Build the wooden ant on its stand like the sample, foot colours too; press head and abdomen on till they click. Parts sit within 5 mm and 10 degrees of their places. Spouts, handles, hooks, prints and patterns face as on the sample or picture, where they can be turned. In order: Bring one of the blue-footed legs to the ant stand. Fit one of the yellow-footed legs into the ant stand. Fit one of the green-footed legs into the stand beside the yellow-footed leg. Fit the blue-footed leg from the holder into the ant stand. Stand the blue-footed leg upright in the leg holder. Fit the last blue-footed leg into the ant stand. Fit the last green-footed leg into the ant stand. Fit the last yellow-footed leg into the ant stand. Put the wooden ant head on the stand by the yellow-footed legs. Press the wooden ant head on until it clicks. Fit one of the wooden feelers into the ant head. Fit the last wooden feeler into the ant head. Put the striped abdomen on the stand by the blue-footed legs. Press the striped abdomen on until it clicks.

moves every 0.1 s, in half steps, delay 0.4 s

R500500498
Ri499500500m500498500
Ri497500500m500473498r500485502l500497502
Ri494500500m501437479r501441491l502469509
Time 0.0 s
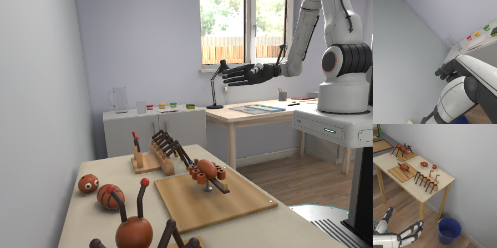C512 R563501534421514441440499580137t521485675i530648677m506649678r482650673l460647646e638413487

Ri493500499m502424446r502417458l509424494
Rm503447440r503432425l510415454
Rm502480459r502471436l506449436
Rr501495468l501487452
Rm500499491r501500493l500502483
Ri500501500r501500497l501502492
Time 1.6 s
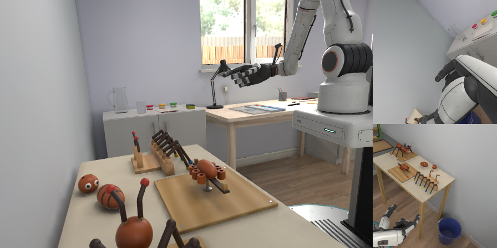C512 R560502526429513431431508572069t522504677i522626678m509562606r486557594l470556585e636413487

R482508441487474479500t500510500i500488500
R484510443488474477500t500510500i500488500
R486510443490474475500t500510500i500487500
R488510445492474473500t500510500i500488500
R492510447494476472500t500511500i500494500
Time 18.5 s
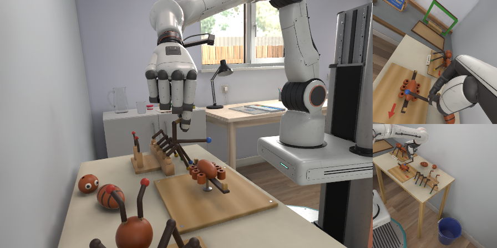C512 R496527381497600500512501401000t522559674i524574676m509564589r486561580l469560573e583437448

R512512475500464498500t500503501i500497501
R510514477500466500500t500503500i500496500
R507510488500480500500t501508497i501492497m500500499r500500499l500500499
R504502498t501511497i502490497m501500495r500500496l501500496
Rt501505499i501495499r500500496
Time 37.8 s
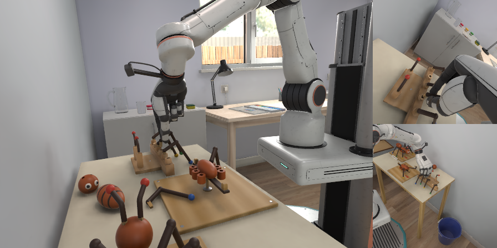C512 R478543425499600500474500597000t521552676i523578678m509563592r486559582l469559574e577440440

R565486424
R565494422
R565500422496502498500
R563508424
R563514426496502496500
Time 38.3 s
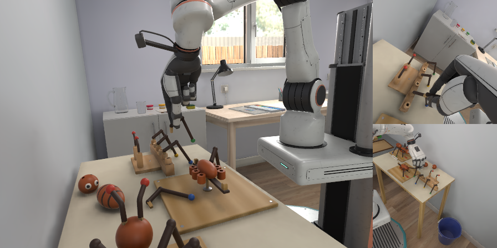C512 R490530410498600499475501597000t521552676i523579678m509564589r486560580l469559573e584438440

R561524430
R554534439496500498500
R539542459
R522544477
R509536493
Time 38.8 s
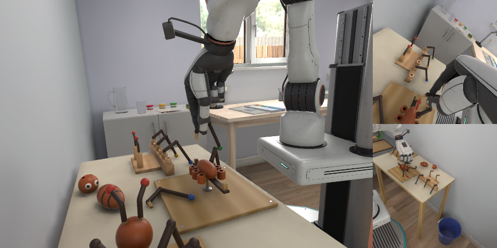C512 R507531389499600497476503597000t521552676i523579678m509564589r486560580l469559573e586439435

R504524500t503517495r500501499
R502510502
hold
hold
hold
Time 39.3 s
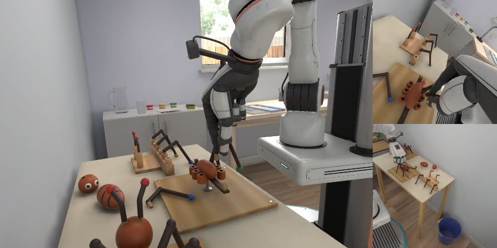C512 R516541378499600496476504597000t521552676i523579678m509564589r486560580l469559573e585441429

R500500502500504496500
R500502500500506494500
R500504500
R502504502500500498500
R502506502
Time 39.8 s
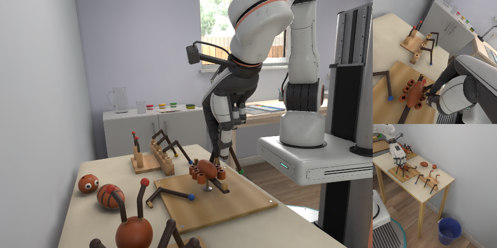C512 R516543378500600495477504597000t522553677i523579678m509564589r486561580l469559573e585441429

R500506502
R500504502
R502502502
R502502502
hold
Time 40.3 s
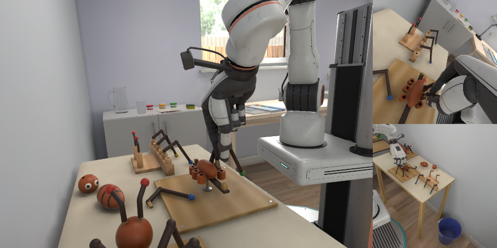C512 R516544378503600496479505598000t522553677i523579678m509564589r486561580l469559573e584442427

hold
hold
R500502502t504520492i503480492
R500506500500500498500t504521492i503479491
R500508500
R500508502500502498500
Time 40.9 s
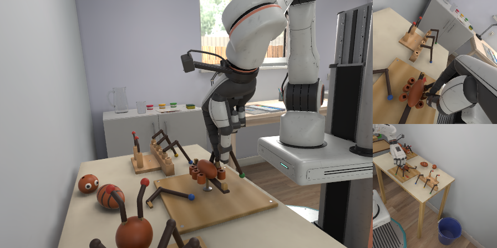C512 R516545378503600496479505598000t522553677i524579678m509564589r486561580l469559573e583442427

R500504502i504479492
hold
hold
R500504502500498500500
R500506502
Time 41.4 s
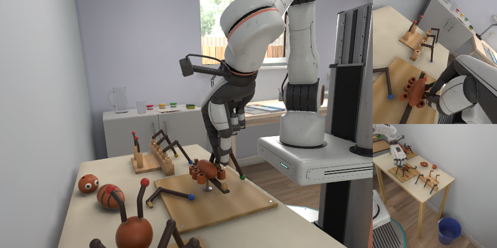C512 R516547378504600496479505598000t522553676i523578678m509564589r486561580l469559573e582442426

R500506502500496500500
R500506502
hold
hold
R500502502t503516495i502484494
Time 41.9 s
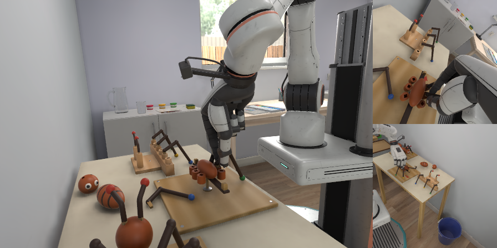C512 R516548378504600496479505598000t522553676i524579678m509564589r486561580l469559573e582443426

R500500502t501506498i500495498
R500500500t500499500i500501500
R502498498t500499500i500501500
R502488500t500498500i500502500
R500474502t501500500i500499500
R493452508t500497500i500502500
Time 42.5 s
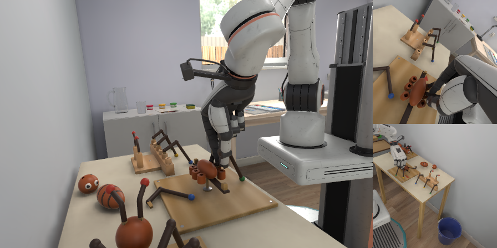C512 R516548378504600496477504597000t522552676i524579678m509564589r486561580l469559573e582443426

R483436519t500496500i499506500m500501504r500498506l500500503
R463440540502498502500m500497509r500498505l500499505
R446456561m500499506r500496506l501498505
R437474572502498502500t499499500i499501500m499499509r500498507l502496505
R433486576502498504500m499500508r500499506l501497505
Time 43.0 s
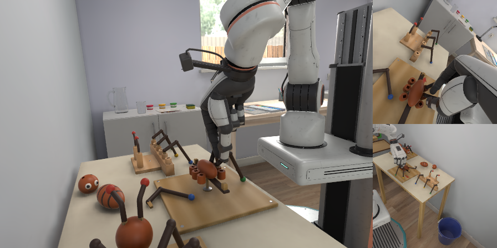C512 R515543378504600496478505597002t522550676i524581678m509564589r486561580l469559573e583442427

R433496576504498506500r500501505l501499505
R433504576504498506500m500500503r500500503
R433514574504498506500r500500502
R437526572m500500501l500500501
R450544559502498504500
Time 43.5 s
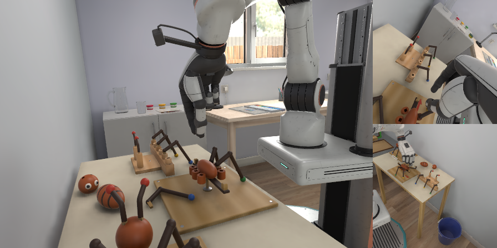C512 R501532394503600497476504597007t521546676i522587678m509562602r486557590l470555581e583440435

R465558544
R482556523
R495546510
R502534502
R504524500
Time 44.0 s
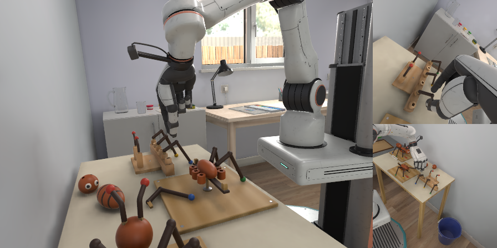C512 R484538413500600499474501597007t521546676i522587678m509562605r486557593l470555584e578440438

hold
R502502502
hold
hold
Ri500499500
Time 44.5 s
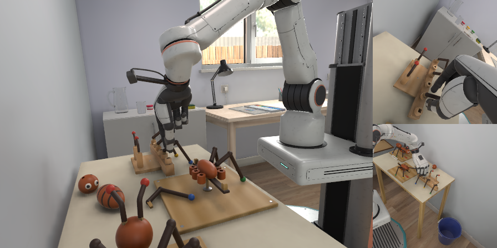C512 R481550415499600499474500596007t521546676i522587678m509562605r486557593l470555584e574442436

Rt500504499i500495499m500500498r500500498l501501499
Rt500502500i500497500m500500501r500500501l501500500
Rt500504500i500495500m500500501
Rl500500501
Rt500503500i501495500
Rt500503500i501495500
Rt500501500i500498499
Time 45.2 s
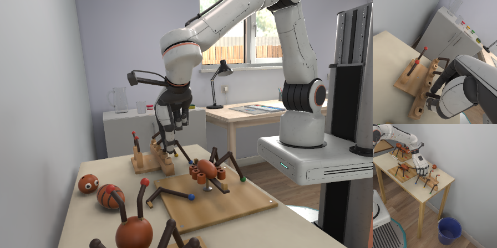C512 R481550416499600500474500596003t521548676i522583678m509562604r486557593l470556584e574442436

Rt501504499i501495498m500500497r500500497l500500498
Rm500499495r500500496l501500496
Rt501505499i501495499r500500496
Rm500500495r500500496l501501496
Rm500500495r500500496l500501496
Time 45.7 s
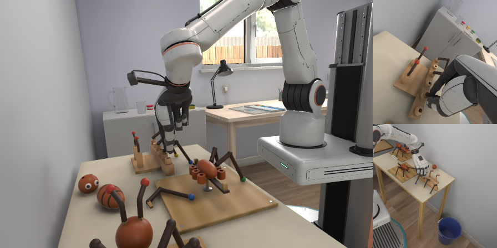C512 R481550416499600500474500596000t521550677i523580679m509562606r486557594l470556585e574442436

Rm500500496r499500496
R500498502t501507498i501494498m500501497r499501497l500501498
R500490502t501512496i501489496m500501497l500501498
R500480502t502518494i503483494m500501497r500501497l500501497
R502466500m500501496r500501497
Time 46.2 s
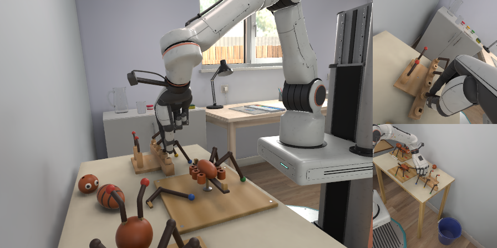C512 R481550416499600500474500596000t522551677i523579678m509562598r486557588l470557579e574442436

R504454500500502500500i503483494m500501496r500501497l500501497
R506434494500508500500m500501497r500502498
R511418485498516500500m500500498r500502498
R524416470498522500500
R539422457498524500500m500500499r499502498
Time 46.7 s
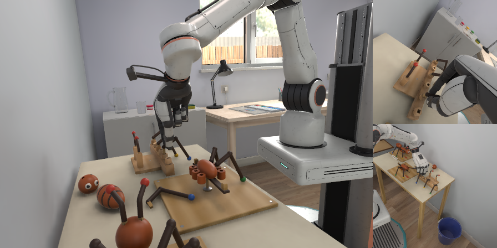C512 R481546415499600499474500596000t521552676i524578678m509563593r486558583l469558575e576441437

R550438441498524498500
R559458432498524498500
R563478426498524498500
R565490424498524498500
R567502422498524498500
